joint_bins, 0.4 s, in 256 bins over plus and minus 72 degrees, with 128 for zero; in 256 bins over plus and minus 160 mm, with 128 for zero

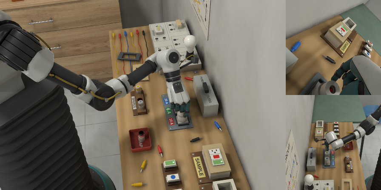R joints 28 14 64 -23 -107 109, 442 -448 66, 0 0 -100, -51 -86 0, 24, tips 15 20 124, 15 73 125, 6 45 63, -10 42 56, -22 42 51. Torso joints 423. Base. Camera -320 -1013 1093, 50 51 -70, 66 -74 -7

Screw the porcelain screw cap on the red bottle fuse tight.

101 136 164 139 162 67 71 128 127 128 128 129 128 128 128 134 128 127 133 128 127 132 128 128 128 128
